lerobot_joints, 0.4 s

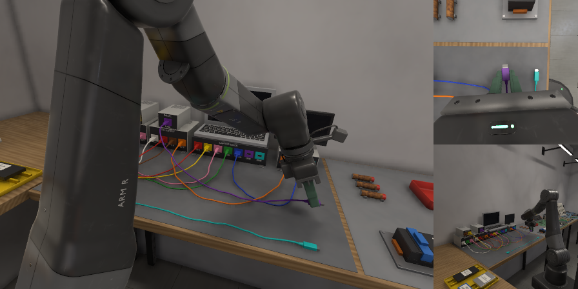R joints 6 26 91 -29 53 77, 542 -199 68, 17 -40 -90, -92 -38 0, 16. Torso joints 312. Base. Camera 27 -227 392, 79 46 -40, 53 -85 6
{"j1.pos": 6.5, "j2.pos": 25.9, "j3.pos": 91.5, "j4.pos": -28.6, "j5.pos": 53.1, "j6.pos": 76.6, "grip.pos": 14, "t1.pos": 312.2, "forward.pos": 0.0, "left.pos": 0.0, "turn_left.pos": 0.0}

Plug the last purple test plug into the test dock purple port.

{"j1.pos": 1.9, "j2.pos": 24.3, "j3.pos": 92.2, "j4.pos": -25.6, "j5.pos": 48.3, "j6.pos": 62.9, "grip.pos": 0, "t1.pos": 312.2, "forward.pos": 0.2, "left.pos": 0.0, "turn_left.pos": 0.0}
